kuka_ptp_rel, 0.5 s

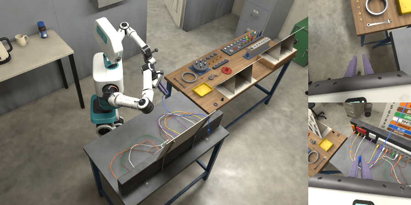R joints 117 43 -85 124 -94 101 -67, 448 -178 333, 54 -13 -83, -51 -84 -20, 11. L joints 119 62 -119 127 -99 80 -87, 423 291 161, 26 14 -95, 47 -88 0, 22. Torso joints 383. Base. Camera 109 -1515 1716, 13 66 -74, 99 -14 4

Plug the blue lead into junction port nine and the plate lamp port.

R: PTP_REL {A1 7.75, A2 0.57, A3 5.66, A4 1.03, A5 -3.04, A6 1.20, A7 -4.28}
R: GRIP(0.3)
